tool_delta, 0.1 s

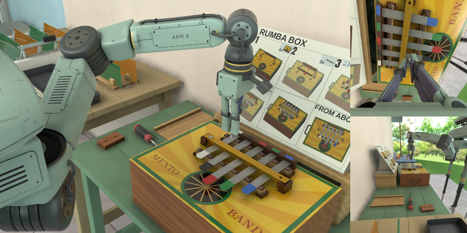R 142 459 754, -1 100 -1, -64 -1 -77, 7. Base. Camera 737, 0 50 87, 100 0 0

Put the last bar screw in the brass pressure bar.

R561502497500500500493 B500500500
